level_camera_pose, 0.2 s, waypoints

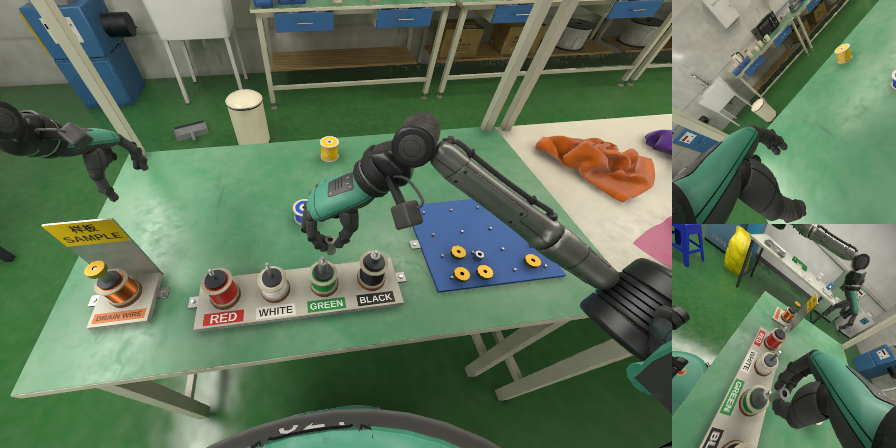R -6 403 288, 0 100 -1, -100 0 4, 10, tips 15 34 124, 23 59 125, 6 60 125, -10 43 56, -22 42 51. L -416 399 438, 0 100 1, -16 1 -99, 74, tips 15 -2 125, 23 -91 125, 7 -91 125, -10 -40 66, -22 -39 59. Base. Head -8 49. Camera 569, 0 78 63, 100 -1 0
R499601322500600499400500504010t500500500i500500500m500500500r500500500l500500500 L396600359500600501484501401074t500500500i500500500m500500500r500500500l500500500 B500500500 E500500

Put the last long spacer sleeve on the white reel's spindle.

R484601320499600500400499509000t500511497i499495499m500494497r500500501 Lt500499500 E499500
